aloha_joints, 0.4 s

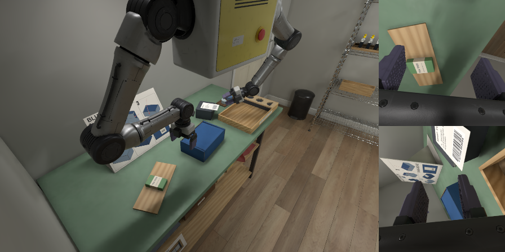R joints -5 67 -66 87 32 38 94, 241 -376 142, 59 68 -44, -28 -33 -90, 44. L joints 4 38 -86 128 7 -91 10, 87 116 179, -1 0 -100, -97 -23 0, 94. Torso joints 766. Base. Camera -437 538 768, 60 -53 -60, -67 -74 -1
[0.071, 0.664, -1.494, 2.236, 0.123, -1.581, 0.172, 1.00, -0.089, 1.163, -1.159, 1.516, 0.556, 0.657, 1.637, 0.47, 0.766, 0.000, 0.000, 0.000]

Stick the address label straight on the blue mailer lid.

[0.071, 0.664, -1.494, 2.237, 0.124, -1.582, 0.172, 1.00, -0.233, 0.959, -0.924, 1.425, 0.795, 0.568, 1.455, 0.47, 0.766, 0.000, 0.000, 0.000]
